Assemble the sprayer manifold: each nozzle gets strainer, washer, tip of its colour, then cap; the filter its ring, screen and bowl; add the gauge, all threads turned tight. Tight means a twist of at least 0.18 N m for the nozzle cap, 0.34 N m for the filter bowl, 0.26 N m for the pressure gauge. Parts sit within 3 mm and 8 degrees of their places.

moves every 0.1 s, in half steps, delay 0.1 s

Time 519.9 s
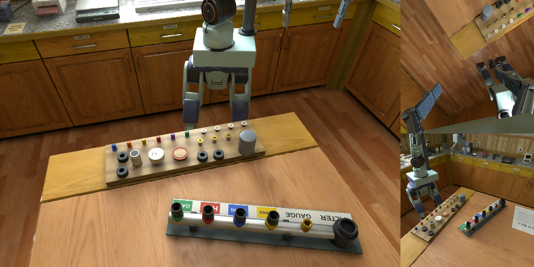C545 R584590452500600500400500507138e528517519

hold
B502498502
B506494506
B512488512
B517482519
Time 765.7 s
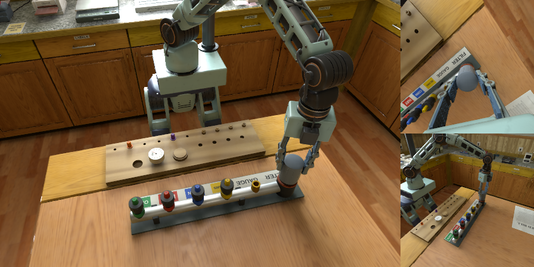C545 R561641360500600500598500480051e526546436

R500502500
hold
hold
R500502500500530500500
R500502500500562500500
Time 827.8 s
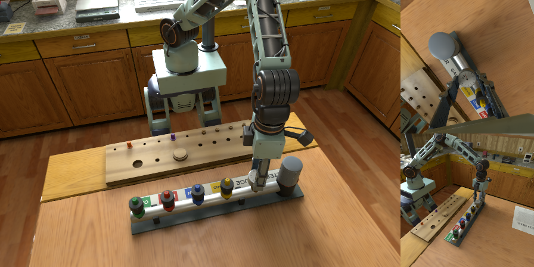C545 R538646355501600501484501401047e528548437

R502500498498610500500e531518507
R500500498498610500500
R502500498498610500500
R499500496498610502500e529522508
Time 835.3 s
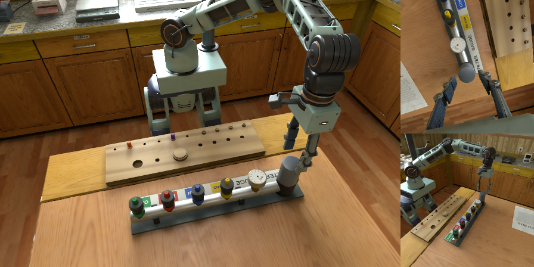C545 R561632361500600501481499598064e550563447

hold
hold
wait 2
R500514502
R500528502
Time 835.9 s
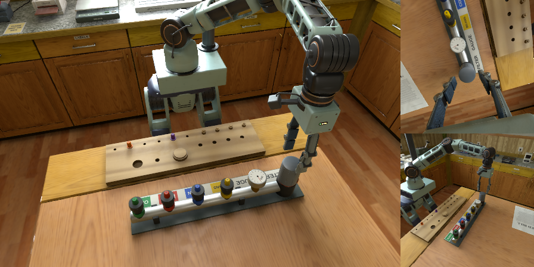C545 R561632361501600501481499598064e550563447

R502536500498500500500
R500534500
R500532500
R500526500
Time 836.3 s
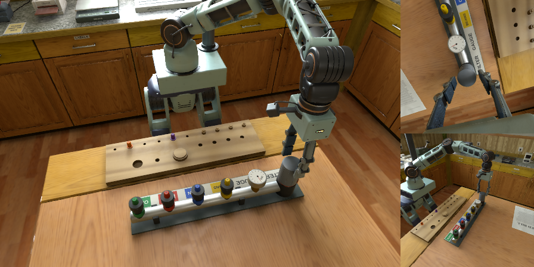C545 R561639361501600500481500598064e551565448

R500514500
hold
R500500500
R500500500500500500478
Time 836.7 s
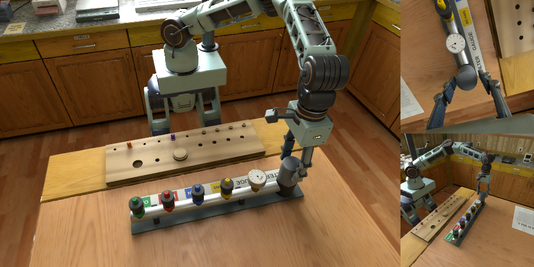C545 R561642361501600500481500598064e552566448

hold
hold
hold
hold
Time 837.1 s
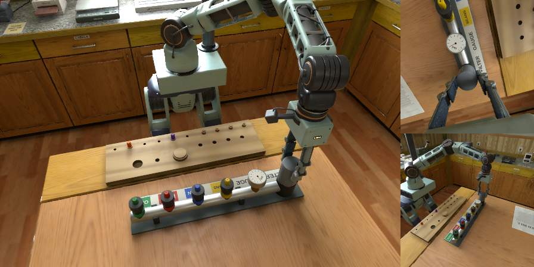C545 R561642361501600500481500598052e552566448

hold
hold
hold
R498500502502510502500
R498500502502520502500
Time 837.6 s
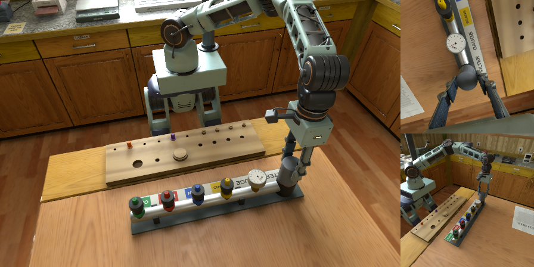C545 R561642361501600500482500598052e552566448

R498500502500524500500
R496500503500524500500
R496500503500524500500
R496500503500520500500
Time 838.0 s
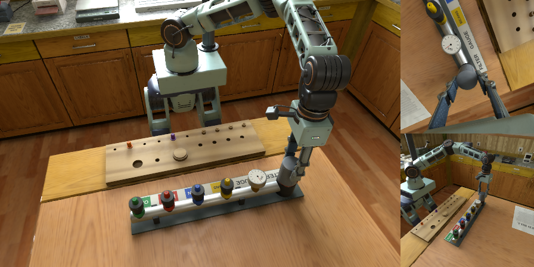C545 R561642361501600500497500600051e552566448

hold
R498500502502510502500
hold
hold
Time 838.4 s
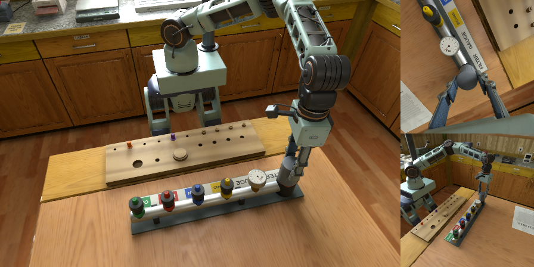C545 R561642361500600500501500600051e552567448

R498500502500506500511
hold
R498500502
hold
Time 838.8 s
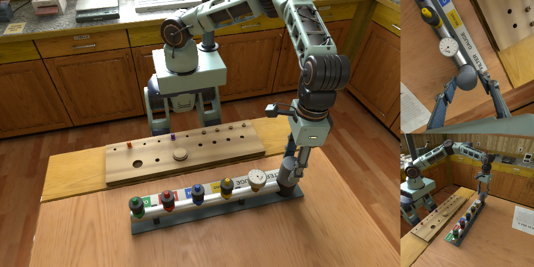C545 R561642361500600500503500600062e553567448

hold
hold
R500480500e500500498
R500458500
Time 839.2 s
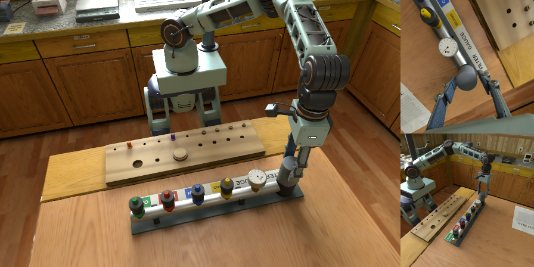C545 R561642361500600500504500600062e553567448

R499440504
R492432513
R477434536
R465442560e497452559
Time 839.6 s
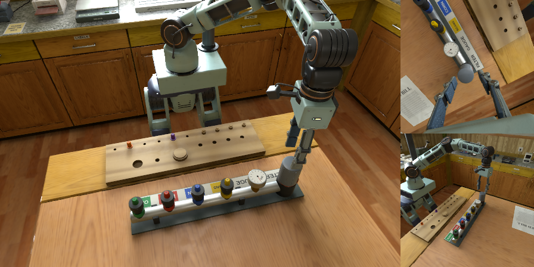C545 R560628363500600500504500600062e551562449

R458452571e498454569
R460462571e492456568
R468474555e491468550
R479484536
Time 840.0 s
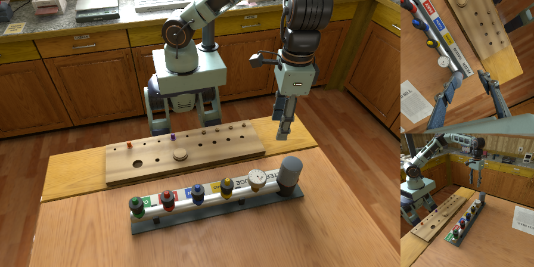C545 R551619378501600500504500600062e549551464

R490494516502500502500
hold
hold
hold
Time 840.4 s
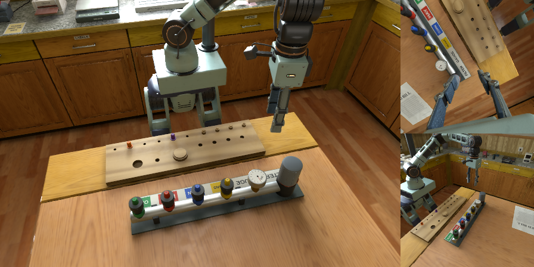C545 R549617381501600500504500600062e548549469

R500500500
hold
hold
hold
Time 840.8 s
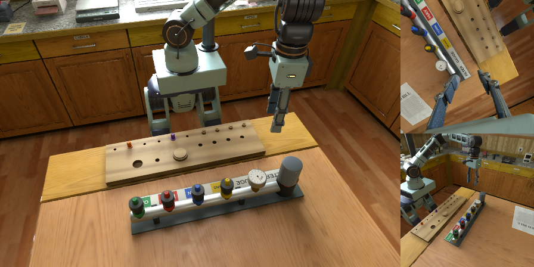C545 R549617381500600501504499600062e548549468

hold
hold
hold
hold
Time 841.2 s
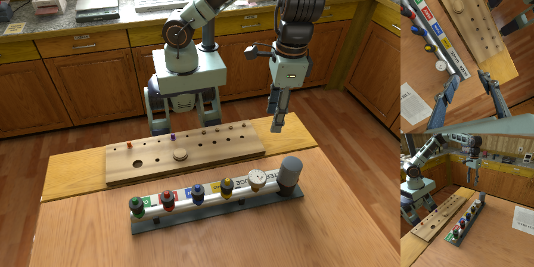C545 R549617381500600501504499600062e548549468

done
